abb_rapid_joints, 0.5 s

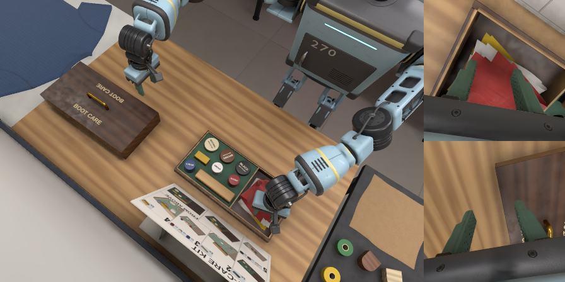R joints 116 55 -97 66 -87 91 -80, 561 -486 201, -1 -2 -100, 100 1 -1, 55. L joints 104 -7 -124 24 112 -69 46, 664 85 51, 11 7 -99, 27 -96 -4, 49. Torso joints 465. Base. Camera 921 -22 969, -37 -19 -91, -56 82 6
T_ROB_R: MoveAbsJ [115.8,55.2,-97.3,65.9,-86.9,90.7,-80.0], vmax, fine, tool0;
T_ROB_R: g_MoveTo 55.0;
T_ROB_L: MoveAbsJ [103.7,-7.0,-123.9,24.3,111.8,-68.6,46.3], vmax, fine, tool0;
T_ROB_L: g_MoveTo 48.8;
Set_torso [465.1];
Set_base [0.0,0.0,0.0];

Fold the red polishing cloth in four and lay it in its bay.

T_ROB_R: MoveAbsJ [115.8,55.2,-97.2,65.8,-86.9,90.7,-80.1], vmax, fine, tool0;
T_ROB_L: MoveAbsJ [108.0,0.3,-124.2,40.2,109.2,-65.1,53.6], vmax, fine, tool0;
Set_base [12.6,-14.3,0.0];
